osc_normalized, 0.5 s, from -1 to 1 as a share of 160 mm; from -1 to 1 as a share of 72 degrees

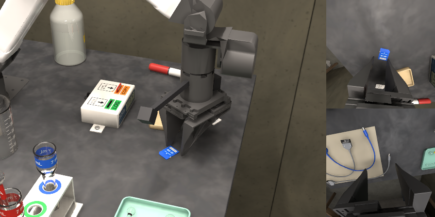R 399 -297 127, -1 5 -100, -4 100 5, 75. L 459 254 15, 1 -1 -100, -85 52 -1, 34. Camera 604 -421 579, -20 79 -57, 97 26 2

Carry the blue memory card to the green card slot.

[0.000, 0.000, 0.000, 0.000, 0.000, 0.000, -1.00, -0.003, 0.000, -0.019, 0.001, 0.002, 0.000, 0.08]
